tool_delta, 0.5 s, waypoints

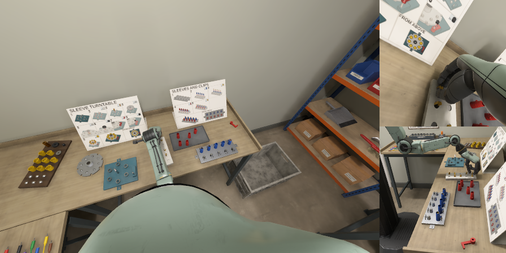R -240 848 539, 0 100 0, -13 0 99, 15, tips 20 39 148, 31 73 150, 8 73 150, -13 49 80. Base. Head -17 52. Camera 884, 0 79 62, 100 0 0

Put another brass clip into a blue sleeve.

R500500500500500500491t500504500i500496500m500494500r500500500 B500500500
